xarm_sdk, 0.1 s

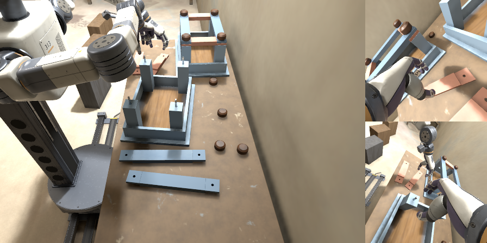R 412 173 271, 1 1 -100, 24 97 1, 62, tips 15 8 124, 24 85 125, 6 86 125, -10 41 64, -22 39 58. L 456 435 122, 0 0 -100, -96 28 0, 59, tips 15 -10 124, 24 -84 125, 6 -83 125, -10 -40 66, -21 -39 59. Camera 560 -798 821, 2 68 -73, 100 -3 -1
right.set_servo_cartesian([411.6, 172.7, 271.2, 179.5, 0.5, 166.3])
right.set_gripper_position(553)
right.move_thumb(15.1, 8.0, 124.1)
right.move_index(24.1, 85.4, 125.4)
right.move_middle(6.3, 85.5, 125.1)
right.move_ring(-9.8, 41.1, 64.1)
right.move_little(-21.8, 39.5, 58.4)
left.set_servo_cartesian([456.2, 434.5, 122.2, -179.9, 0.0, -106.5])
left.set_gripper_position(518)
left.move_thumb(15.1, -10.2, 124.4)
left.move_index(23.8, -84.3, 125.2)
left.move_middle(6.0, -83.3, 125.4)
left.move_ring(-9.8, -40.2, 65.7)
left.move_little(-20.9, -39.2, 59.1)

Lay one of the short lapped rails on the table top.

right.set_servo_cartesian([413.4, 131.2, 299.6, 179.6, 0.2, 163.1])
right.set_gripper_position(551)
right.move_thumb(15.2, 7.4, 124.1)
right.move_index(24.1, 85.7, 125.4)
right.move_middle(5.8, 86.0, 125.2)
right.move_ring(-9.8, 41.3, 65.6)
right.move_little(-20.7, 39.5, 59.3)
left.set_servo_cartesian([450.4, 430.9, 79.6, -179.9, -0.1, -109.5])
left.set_gripper_position(535)
left.move_thumb(15.2, -8.8, 124.3)
left.move_index(23.7, -84.7, 125.1)
left.move_middle(6.0, -83.8, 125.3)
left.move_ring(-9.9, -40.3, 66.3)
left.move_little(-21.3, -39.2, 59.3)
